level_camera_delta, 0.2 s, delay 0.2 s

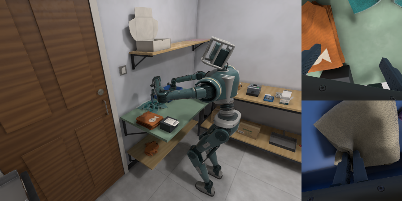R 210 775 1705, -12 98 16, 64 -5 76, 7. L 30 625 1287, 0 100 -1, 91 0 42, 110. Base. Camera 806, -3 43 90, 100 7 0

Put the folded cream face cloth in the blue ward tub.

R507470510498503493497 L500501500 B500500500
